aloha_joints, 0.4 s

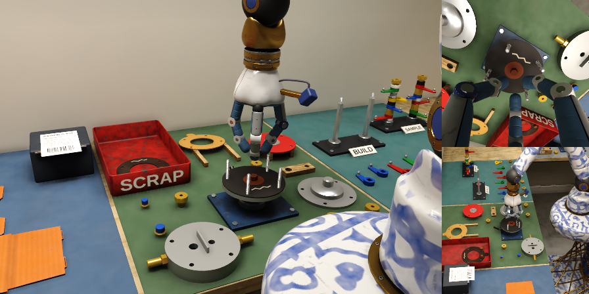R joints 35 24 34 122 -20 40 -67, 434 -43 129, 0 0 -100, 19 98 0, 23, tips 0 -19 147, 16 10 147, -17 10 146. Torso joints 573. Base. Camera -65 379 429, 75 -52 -42, -56 -83 3
[0.620, 0.411, 0.588, 2.132, -0.354, 0.697, -1.174, 0.16, 0.000, -0.019, 0.147, 0.016, 0.010, 0.147, -0.017, 0.010, 0.146, 0.573, 0.000, 0.000, 0.000]

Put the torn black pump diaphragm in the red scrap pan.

[0.560, 0.509, 0.514, 2.148, -0.446, 0.591, -1.111, 0.16, 0.000, -0.019, 0.147, 0.017, 0.010, 0.147, -0.017, 0.010, 0.147, 0.573, 0.000, 0.000, 0.000]
